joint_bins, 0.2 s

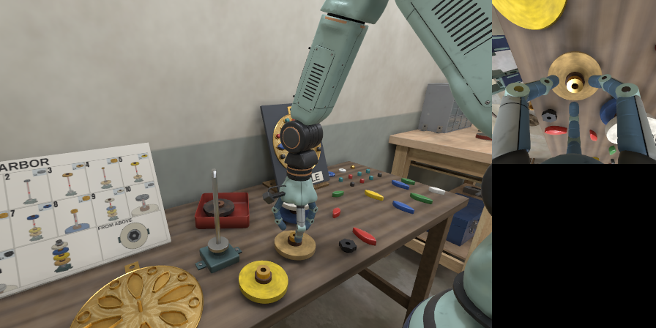R joints -7 22 130 -4 20 41, 344 47 68, 0 0 -100, 86 -51 0, 53, tips 0 -35 147, 29 17 147, -30 17 147. Torso joints 263. Base. Camera -70 425 440, 82 -46 -33, -49 -87 -1

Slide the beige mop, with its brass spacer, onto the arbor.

122 121 138 117 122 144 197 128 109 128 144 137 128 111 138 128 128 128 128 128
